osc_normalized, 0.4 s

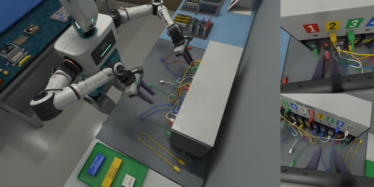R 484 -118 216, 53 14 -83, 26 -97 0, 42. L 575 268 118, 51 2 -86, 5 -100 0, 16. Base. Camera 712 -481 968, -33 41 -85, 88 46 -13

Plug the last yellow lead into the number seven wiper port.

[0.109, -0.477, 0.014, 0.018, -0.022, 0.188, 0.34, 0.142, 0.001, -0.303, 0.009, -0.003, -0.035, 0.99, 0.000, 0.000, 0.000]
